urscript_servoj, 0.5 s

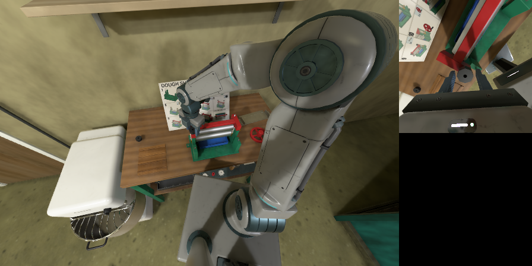R joints -9 15 38 122 -13 47 -94, 347 268 207, 0 -1 -100, -50 -87 1, 48. Torso joints 586. Base. Head 11 56. Camera -7 164 734, 54 11 -83, 20 -98 0
servoj([-0.1656, 0.2690, 0.6686, 2.1310, -0.2352, 0.8212, -1.6411])
rq_move(143)
set_torso([0.586])
set_base([0.000, 0.000, 0.0000])
set_head([0.1982, 0.9832])

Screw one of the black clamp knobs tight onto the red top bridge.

servoj([-0.0379, 0.3019, 0.8235, 2.1350, -0.3117, 0.8256, -2.3283])
set_base([0.000, 0.000, -0.0002])
